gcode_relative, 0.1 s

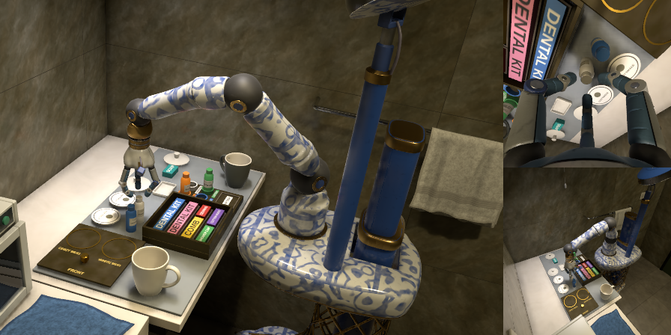R 537 94 942, 0 0 -100, 100 0 0, 38, tips 0 -27 146, 23 14 147, -23 14 146. Base. Camera -69 1313 1798, 19 -85 -48, -95 -28 11

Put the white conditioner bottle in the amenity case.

G91 G1 X-0.3 Y-0.5 Z-3.2 A0.0 B0.0 C0.0 S37.9
